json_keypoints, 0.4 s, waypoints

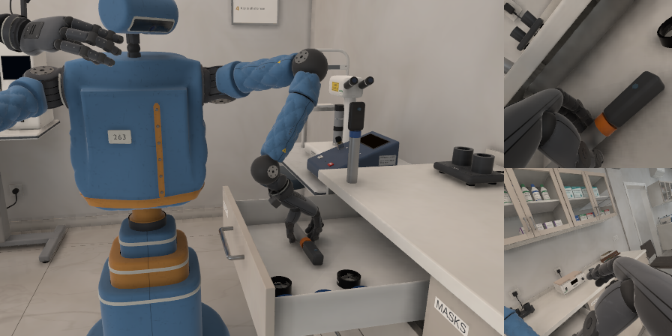R 528 -25 490, -28 84 -46, 87 43 25, 96, tips 17 -13 122, 29 106 124, 6 107 125, -18 107 121. L 424 419 18, -15 0 -99, 0 -100 0, 34, tips 17 -21 124, 26 -72 125, 6 -73 125, -15 -73 121. Camera 1390 88 498, -94 19 -28, 20 98 0
{"right": {"points": [562.2, -126.3, 544.2, 477.6, -49.7, 475.3, 578.5, -0.3, 503.9], "thumb": [16.8, -12.7, 121.9], "index": [29.1, 105.9, 123.5], "middle": [5.6, 107.0, 124.6], "ring": [-18.0, 106.8, 121.1]}, "left": {"points": [441.9, 418.5, 137.1, 424.2, 391.4, 18.4, 424.4, 445.8, 18.4], "thumb": [16.7, -21.3, 123.8], "index": [25.8, -71.7, 125.0], "middle": [5.6, -72.7, 124.8], "ring": [-14.9, -73.4, 121.1]}}

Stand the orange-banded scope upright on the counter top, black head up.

{"right": {"points": [562.2, -126.3, 544.1, 477.6, -49.8, 475.2, 578.5, -0.3, 503.9]}, "left": {"points": [442.2, 418.5, 137.0, 424.5, 403.9, 18.3, 424.6, 433.2, 18.3], "thumb": [16.7, -29.1, 123.9], "index": [24.4, -60.9, 125.1], "middle": [5.6, -63.4, 124.8], "ring": [-14.7, -65.2, 121.1]}}
